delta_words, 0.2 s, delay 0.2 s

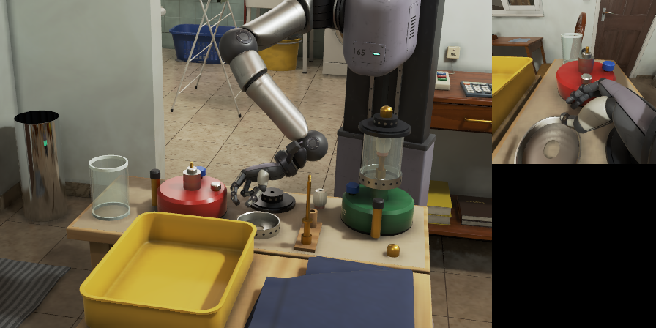R 5 667 1447, -38 67 -64, -87 -1 50, 17, tips 13 26 103, 20 56 105, 5 56 105, -8 34 55. Base. Camera 720, 1 37 93, 100 -2 0

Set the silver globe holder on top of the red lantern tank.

R left 3 down 7 near 2 tipaway 0 open 5t500497501i500501500m500501500r500500500 B500500500
